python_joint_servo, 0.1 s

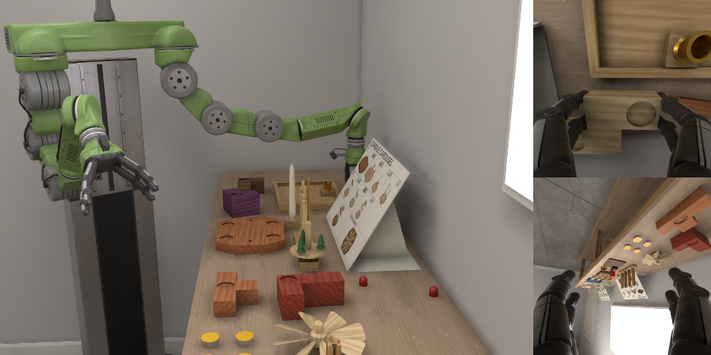R joints -4 -22 69 95 144 112 53, 574 -162 274, 76 5 -65, -7 100 0, 126, tips 18 -74 147, 18 74 147, -18 74 147, -18 -74 147. L joints 70 41 25 33 138 122 38, 284 750 59, 0 0 -100, -87 50 0, 93, tips 18 55 148, 18 -54 148, -18 -54 148, -18 55 148. Torso joints 779. Base. Camera 1724 -499 638, -82 50 -27, 53 85 -2
right.servo_j([-0.063, -0.384, 1.196, 1.661, 2.510, 1.956, 0.931])
right.gripper.move(0.126)
right.move_thumb(0.018, -0.074, 0.147)
right.move_index(0.018, 0.074, 0.147)
right.move_middle(-0.018, 0.074, 0.147)
right.move_ring(-0.018, -0.074, 0.147)
left.servo_j([1.218, 0.712, 0.431, 0.584, 2.403, 2.136, 0.662])
left.gripper.move(0.093)
left.move_thumb(0.018, 0.055, 0.148)
left.move_index(0.018, -0.054, 0.148)
left.move_middle(-0.018, -0.054, 0.148)
left.move_ring(-0.018, 0.055, 0.148)
torso.move(0.779)
base.move(0.000, 0.000, 0.000)

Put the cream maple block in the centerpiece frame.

right.servo_j([-0.061, -0.386, 1.195, 1.664, 2.513, 1.955, 0.930])
left.servo_j([1.249, 0.510, 0.700, 0.654, 2.253, 2.371, 0.480])
left.gripper.move(0.078)
left.move_thumb(0.018, 0.030, 0.147)
left.move_index(0.018, -0.013, 0.143)
left.move_middle(-0.018, -0.013, 0.143)
left.move_ring(-0.018, 0.012, 0.142)
